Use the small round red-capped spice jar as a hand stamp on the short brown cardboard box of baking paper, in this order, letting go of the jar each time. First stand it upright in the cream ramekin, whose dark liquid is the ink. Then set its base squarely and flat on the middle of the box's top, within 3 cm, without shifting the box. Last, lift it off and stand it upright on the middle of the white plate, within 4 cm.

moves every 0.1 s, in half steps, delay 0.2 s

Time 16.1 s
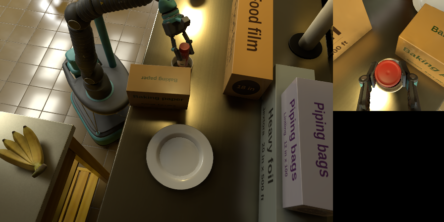C564 R519682395537574444417499444041e411680443

R498524501
R500518500
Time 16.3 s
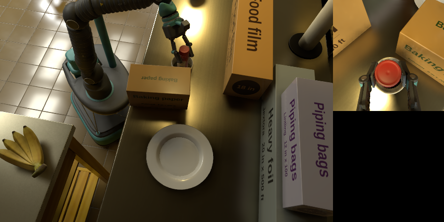C564 R519685396537574444417500444041e410679443

R500512500
hold
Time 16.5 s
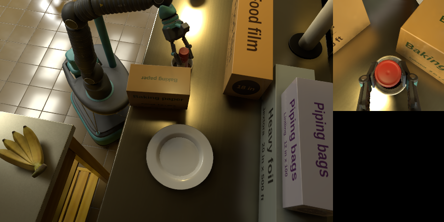C564 R519687395537574444417500444041e409679443

R498502501
hold
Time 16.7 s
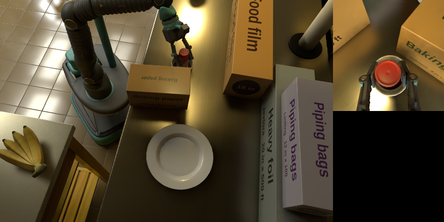C564 R519688396537574444417500444041e408679444

hold
R500502500500500500540
R500502500500500500540
R500502500500500500540
R500502500501500502540
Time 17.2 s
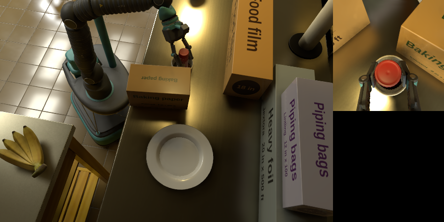C564 R519688396538574444417500444041e408679444

R500500500500500500540
R500500500500500500532
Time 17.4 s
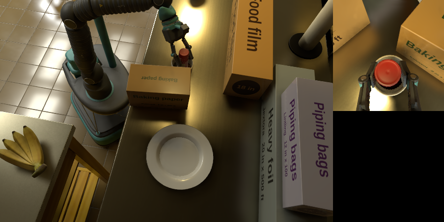C564 R519688396537574444417500444055e408679444

hold
hold
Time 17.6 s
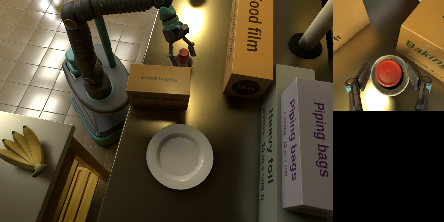C564 R519688396537574444417500444081e408679444

hold
hold
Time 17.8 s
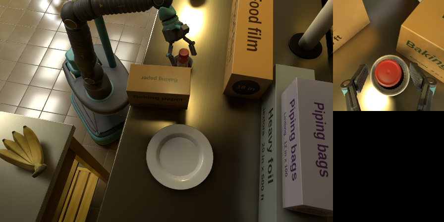C564 R519688396537574444417500444085e408679444

R499498498497500497500
R499496498489500491500
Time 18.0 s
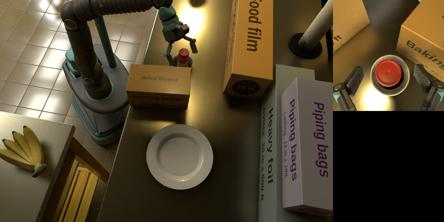C564 R519688396537574444417500444096e408679444

R500492500480500486500
R502492499478500484500
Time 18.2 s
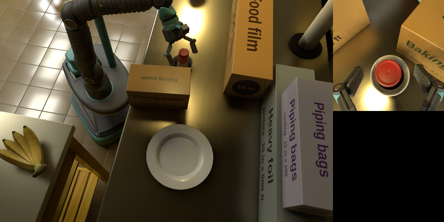C564 R519688395538573443417500444096e406679444

R500492500482500489500
hold
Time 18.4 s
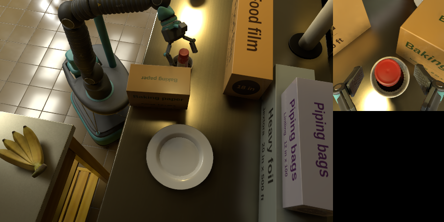C564 R519687395542566437417500444096e403679445

hold
hold
